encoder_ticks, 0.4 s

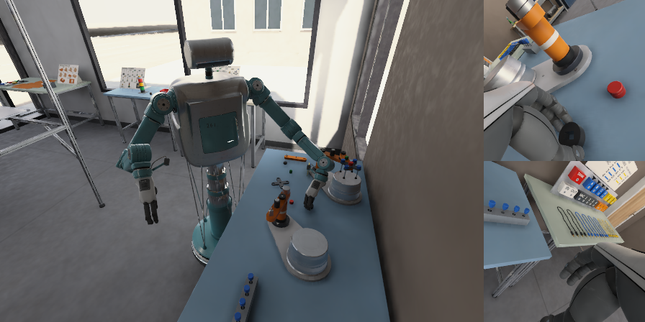R joints 14 41 6 119 32 -92 24, 450 -395 253, 0 0 -100, 98 -20 0, 59, tips 15 10 124, 21 84 125, 4 84 126. L joints 35 33 -28 53 81 -63 -79, 499 312 27, 1 -1 -100, -44 90 -2, 32, tips 15 -22 124, 21 -69 125, 4 -69 125. Torso joints 400. Base. Camera 1155 -378 852, -77 37 -53, 45 89 -3
2205,2516,2116,3406,2416,1005,2322,59,15,10,124,21,84,125,4,84,126,2444,2420,1728,2647,2967,1333,1154,32,15,-22,124,21,-69,125,4,-69,125,400,0,0,2048

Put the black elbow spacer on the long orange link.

2205,2516,2116,3406,2416,1005,2322,59,15,9,124,21,83,125,4,84,126,2439,2447,1723,2785,2912,1342,1347,17,16,-32,122,20,-62,123,4,-67,124,400,0,0,2048
